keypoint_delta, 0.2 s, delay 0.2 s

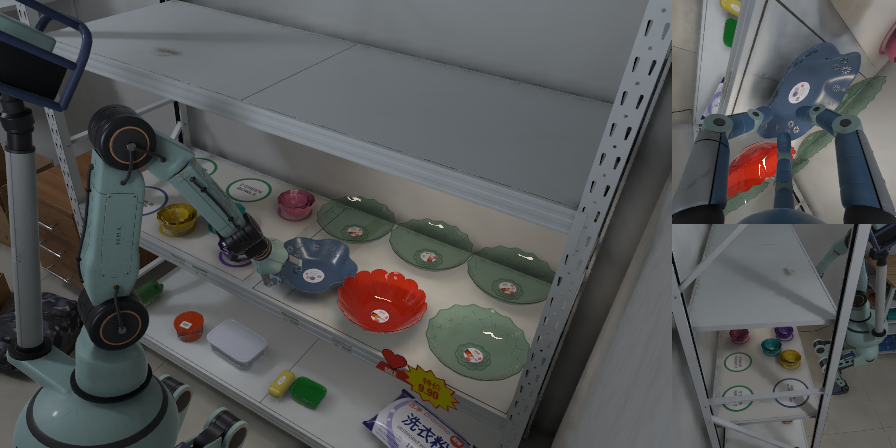R -95 966 1145, 35 81 47, 48 -58 65, 32, tips 0 -24 146, 21 12 146, -21 12 147. Base. Camera 1070, 2 58 82, 100 -4 0

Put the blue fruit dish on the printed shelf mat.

R502511502497502497502496503t500500500i500500500m500500500 B500500500
